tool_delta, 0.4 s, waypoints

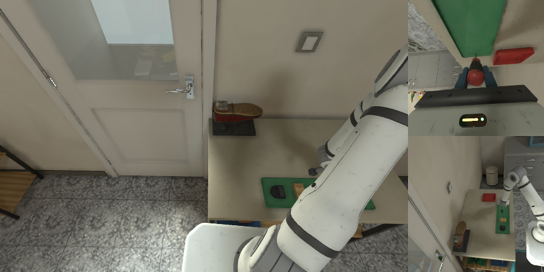R 574 691 346, 70 71 -2, 3 1 100, 33. Base. Head 5 50. Camera 820, 0 77 64, 100 0 0

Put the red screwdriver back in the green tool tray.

R517500503500501498497 B499500500 E500499
